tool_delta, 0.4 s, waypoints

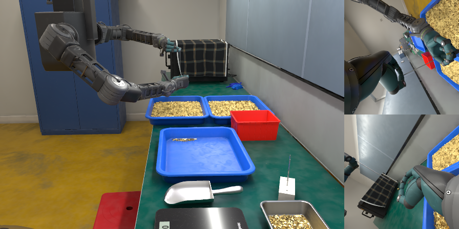R 39 326 1703, -8 -1 100, 100 0 8, 0, tips 19 38 107, 21 52 108, 7 45 63, -10 43 56. L 45 174 1687, 90 17 -40, 41 2 91, 0, tips 18 -39 106, 19 -51 107, 6 -45 64, -10 -43 57. Base. Camera 488, -1 31 95, 100 2 0

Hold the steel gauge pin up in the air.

R500501497500500500500t501507497i499494497m500499501r500499500 L500499502500500500500t500497499i500503499m500500500r500500500 B505458499
